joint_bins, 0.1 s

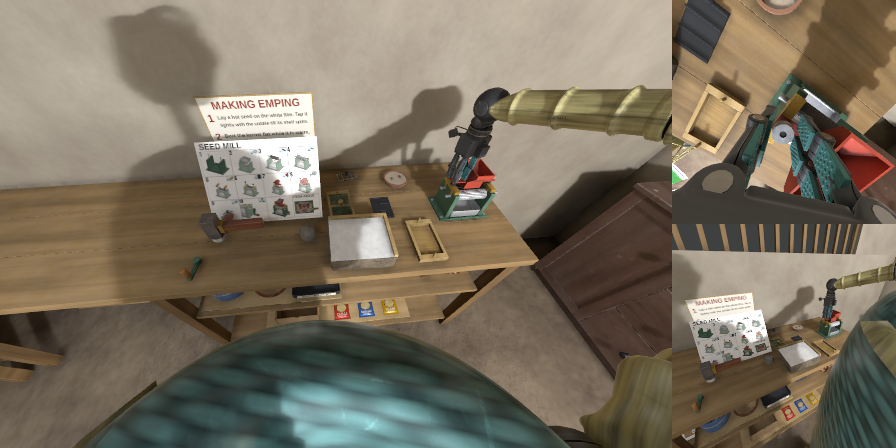R joints 118 43 51 88 112 73 2, 833 -320 177, -1 -1 -100, 55 -84 0, 30. Torso joints 630. Camera 127 11 674, 63 10 -77, 15 -99 0

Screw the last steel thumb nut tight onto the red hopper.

126 130 132 129 126 129 88 69 128
